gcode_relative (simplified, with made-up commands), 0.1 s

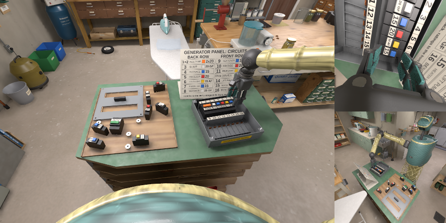R 735 -383 990, 0 1 -100, 98 18 0, 54. Base. Head -1 48. Camera 129 -3 1564, 67 -1 -74, -2 -100 0

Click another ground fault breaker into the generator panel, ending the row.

G91 G1 X2.9 Y14.7 Z4.4
